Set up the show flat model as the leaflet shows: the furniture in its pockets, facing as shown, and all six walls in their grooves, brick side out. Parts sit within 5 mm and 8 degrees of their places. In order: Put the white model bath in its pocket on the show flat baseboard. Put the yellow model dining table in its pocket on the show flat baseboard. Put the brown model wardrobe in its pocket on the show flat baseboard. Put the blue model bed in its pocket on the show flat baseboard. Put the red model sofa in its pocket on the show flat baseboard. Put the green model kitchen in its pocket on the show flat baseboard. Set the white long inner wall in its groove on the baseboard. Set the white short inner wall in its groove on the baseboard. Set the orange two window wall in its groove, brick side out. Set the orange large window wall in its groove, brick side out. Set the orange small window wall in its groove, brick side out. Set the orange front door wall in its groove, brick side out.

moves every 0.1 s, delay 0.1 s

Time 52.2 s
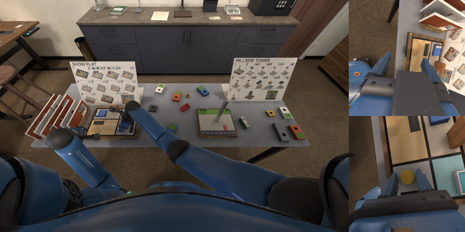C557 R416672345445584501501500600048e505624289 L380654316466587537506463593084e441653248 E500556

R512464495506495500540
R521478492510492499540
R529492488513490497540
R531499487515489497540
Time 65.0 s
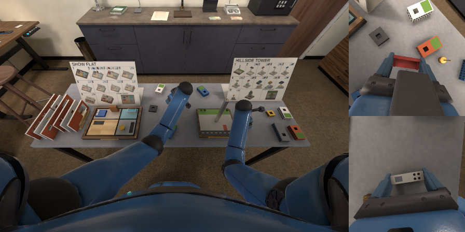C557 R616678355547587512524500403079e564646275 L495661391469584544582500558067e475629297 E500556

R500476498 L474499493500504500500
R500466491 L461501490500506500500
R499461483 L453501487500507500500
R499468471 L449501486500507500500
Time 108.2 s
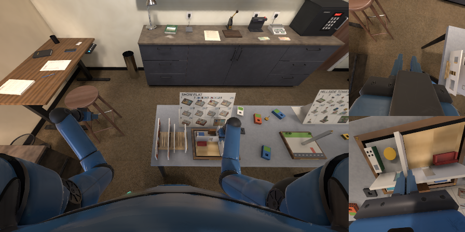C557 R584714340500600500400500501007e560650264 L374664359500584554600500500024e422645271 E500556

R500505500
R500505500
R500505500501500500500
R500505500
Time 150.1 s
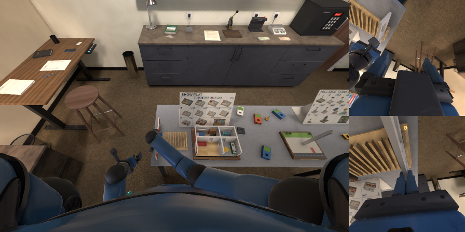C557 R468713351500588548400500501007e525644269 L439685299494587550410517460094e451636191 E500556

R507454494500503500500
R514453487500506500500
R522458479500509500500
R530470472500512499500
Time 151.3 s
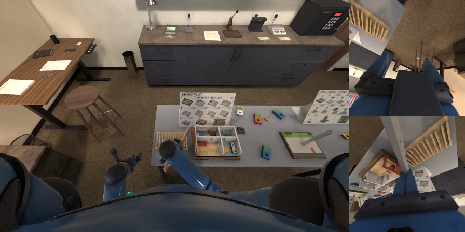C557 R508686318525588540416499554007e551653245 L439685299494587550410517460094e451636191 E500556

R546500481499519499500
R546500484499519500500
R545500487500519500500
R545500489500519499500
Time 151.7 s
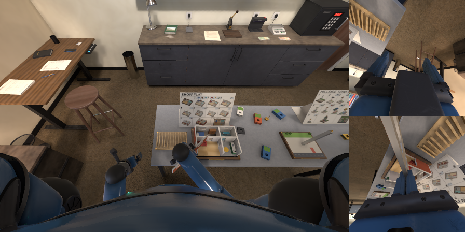C557 R531686309536589529437500578007e561652233 L439685299494587550410517460094e451636191 E500556

R544500490500518499500
R544500493500518500500
R544500496500519500500
R544500500500519500500
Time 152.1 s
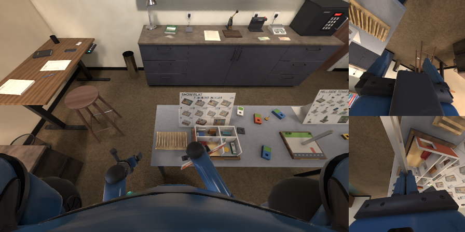C557 R548686306541589519458500591007e562651227 L439685299494587550410517460094e451636191 E500556

R544500503500518499500
R544502507500518499500
R542507510501517499500
R537517512501515499500
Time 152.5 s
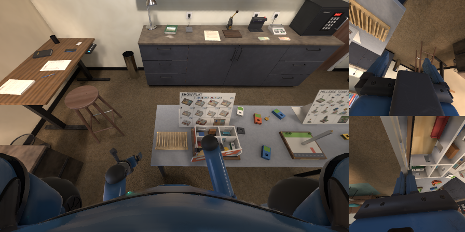C557 R567687308545589506485500599007e557651226 L439685299494587550410517460094e451636191 E500556

R530527513500513500500
R518535513500508500500
R508538512
R502533509
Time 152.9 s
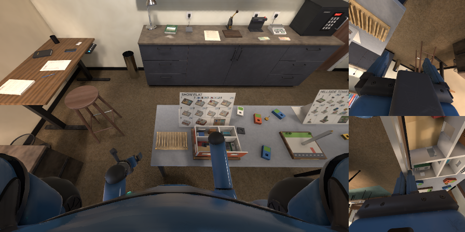C557 R578700312545589499501501600007e553652233 L439685299494587550410517460094e451636191 E500556

R500524507
R499514504
R499506501
hold
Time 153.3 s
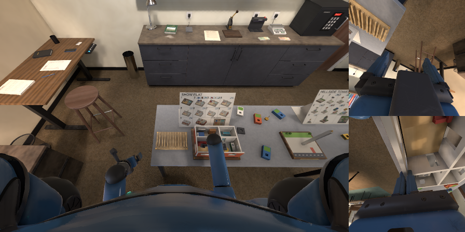C557 R579709315545589500501500600007e553652235 L439685299494587550410517460094e451636191 E500556

hold
R500500500
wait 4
R499500500
hold
R499501500
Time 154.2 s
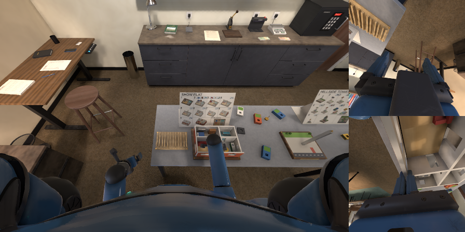C557 R578710315545589500501500600007e553652235 L439685299494587550410517460094e451636191 E500556

hold
R500502501
hold
R500501500
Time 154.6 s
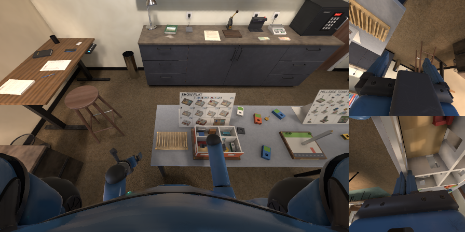C557 R578711315545589500501500600007e553652236 L439685299494587550410517460094e451636191 E500556

R499502500
R499504499
R500504500500500499500
R500505500
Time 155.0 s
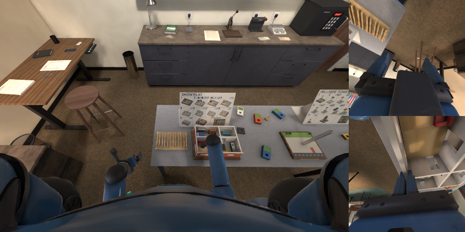C557 R578712315545589500501500600007e553652236 L439685299494587550410517460094e451636191 E500556

R499505501500501499500
R499505500
R500505500500500499500
R500504500500500499500
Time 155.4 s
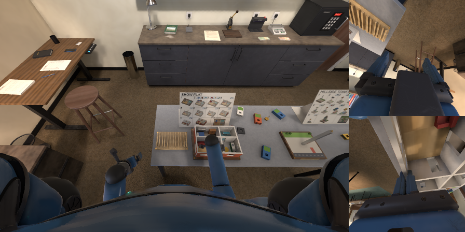C557 R578714315547588499501500600007e553653236 L439685299494587550410517460094e451636191 E500556

hold
hold
R500501500
hold
R500501500500500500511
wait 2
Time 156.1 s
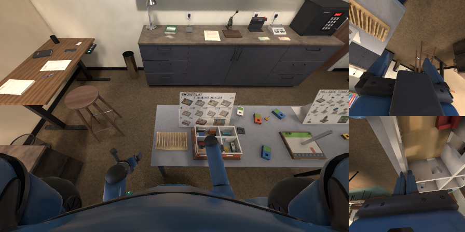C557 R578715316548588499501500600007e553653237 L439685299494587550410517460094e451636191 E500556

hold
hold
hold
R500493500
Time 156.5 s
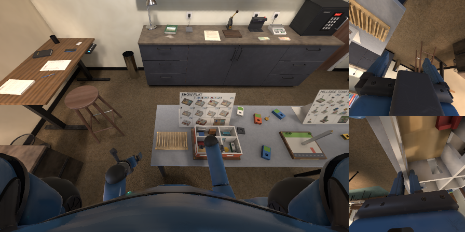C557 R578716315548588499501500600018e553653237 L439685299494587550410517460094e451636191 E500556

R500483500
R502471498
R507461497
R516458493
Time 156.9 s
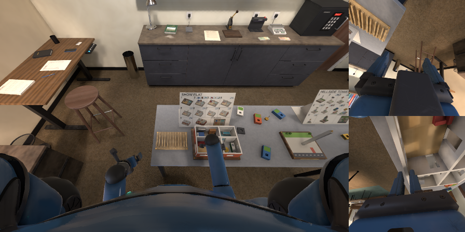C557 R578708315548588499501500600018e553652236 L439685299494587550410517460094e451636191 E500556

R527463488
R537472484499500500540
R543483482499500499540
R546493480500500499540
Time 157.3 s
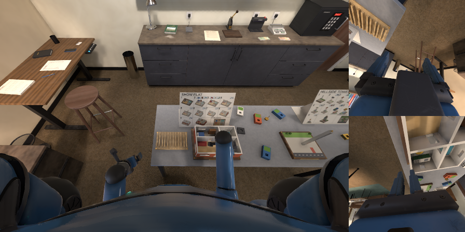C557 R589693311547588500501500600018e552652232 L439685299494587550410517460094e451636191 E500556

R545499480500500499540
R539502483500500499540
R530503487500500499540
R519502492500500499540
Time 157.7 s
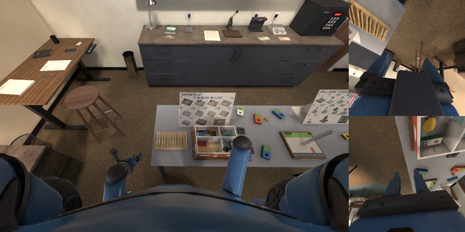C557 R609691302547588500501500600051e547652231 L439685299494587550410517460094e451636191 E500556

R508501497500500499536
hold
hold
hold
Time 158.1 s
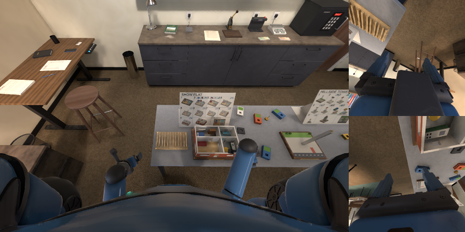C557 R613692300548588500501500600087e546652231 L439685299494587550410517460094e451636191 E500556

hold
hold
hold
hold
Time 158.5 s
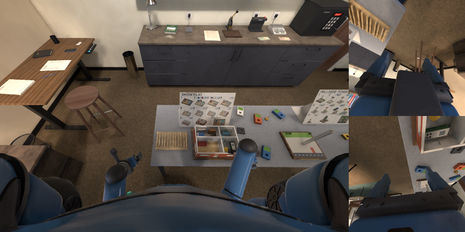C557 R613692300548588500501500600094e547652231 L439685299494587550410517460094e451636191 E500556

hold
hold
hold
hold
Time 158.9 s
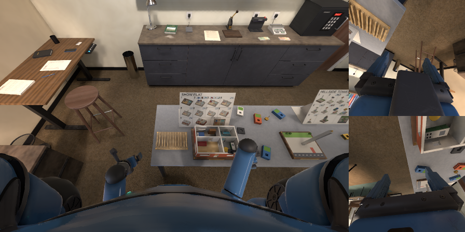C557 R613692300548588500501500600094e547652231 L439685299494587550410517460094e451636191 E500556

done
